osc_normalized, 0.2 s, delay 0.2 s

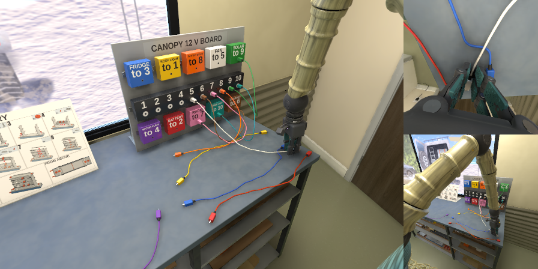R 538 -608 872, -7 -14 -99, 86 -51 1, 14. Camera 231 162 1439, 64 -54 -55, -66 -75 -3

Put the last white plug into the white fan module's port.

[0.004, 0.000, 0.171, 0.006, 0.007, 0.152, 1.00]
